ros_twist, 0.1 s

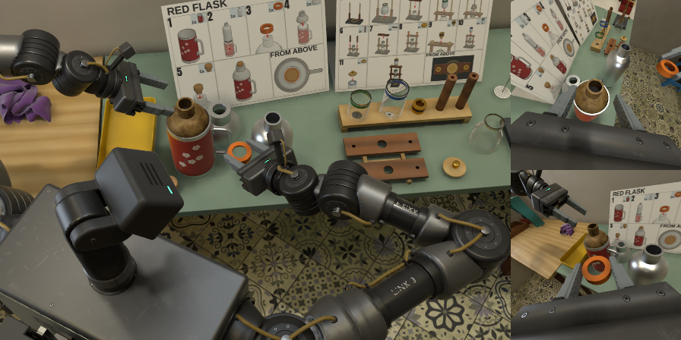R 451 7 281, 37 82 -43, 91 -41 0, 49. L 504 223 281, 52 -59 -62, -75 -66 0, 68. Base. Camera -149 -326 1320, 47 23 -85, 44 -90 0

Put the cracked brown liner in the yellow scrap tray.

right_twist: {linear: {x: 0.000, y: 0.000, z: 0.000}, angular: {x: 0.00, y: 0.00, z: 0.00}}
right_gripper: {position: 0.039}
left_twist: {linear: {x: 0.048, y: -0.060, z: -0.078}, angular: {x: 0.00, y: 0.00, z: 0.00}}
left_gripper: {position: 0.068}
cmd_vel: {linear: {x: 0.000, y: 0.000}, angular: {z: 0.00}}
